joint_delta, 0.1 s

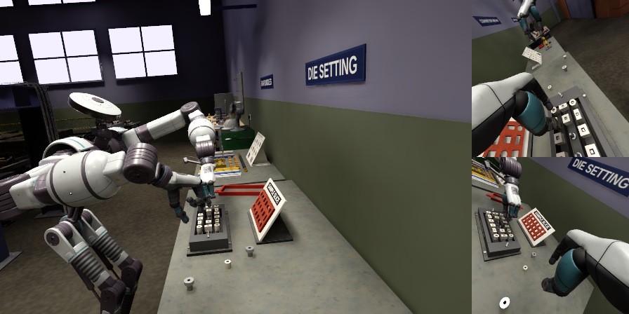R joints 119 72 -78 75 123 -72 -52, 761 -544 1136, 11 14 -98, 61 77 18, 22, tips 21 28 153, 22 88 155, 8 54 93. L joints 140 20 -117 99 104 -28 6, 705 -164 1023, 3 -6 -100, -37 93 -7, 9, tips 21 -38 153, 24 -78 154, 9 -55 87. Torso joints 431. Base. Camera 1060 -1370 1497, -17 96 -22, 98 16 -8

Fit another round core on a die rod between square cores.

R483514493497500512480501t500500500i500500500m500501500 L534554489543500495518501t500500500i500499500m500500503 B500500500
